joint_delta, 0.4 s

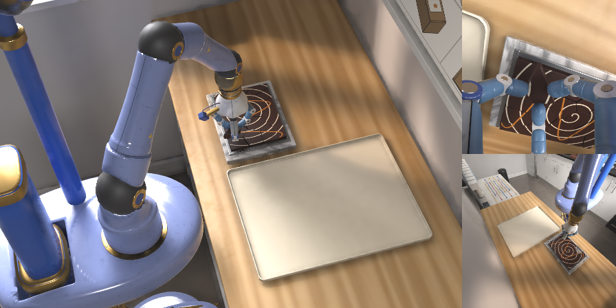R joints -41 34 0 110 0 36 -37, 391 284 905, 0 0 -100, 22 98 0, 26, tips 0 -22 132, 18 10 132, -18 10 132. Torso joints 577. Base. Camera 118 -1040 2428, 12 63 -77, 96 -28 -8

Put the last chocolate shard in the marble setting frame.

R486608613303392597247485t500506497i492494495m508496495 B500500500
